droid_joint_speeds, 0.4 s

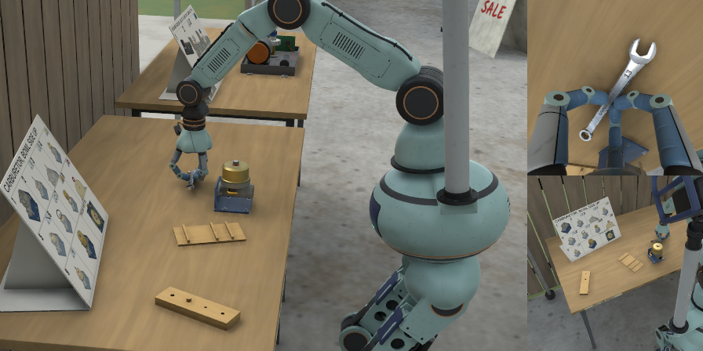R joints 11 47 85 2 40 158, 540 -112 16, -1 0 -100, -99 -17 1, 6, tips 0 -19 134, 5 4 132, -7 4 132. Torso joints 277. Base. Camera 198 1832 852, 7 -92 -38, -99 -10 4

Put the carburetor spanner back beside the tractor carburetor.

[0.00, 0.04, -0.02, 0.00, -0.03, 0.00, 1.00, 0.000, 0.000, 0.000, 0.000, 0.000, 0.000, 0.000, 0.000, 0.000, 0.000, 0.000, 0.000, 0.000]
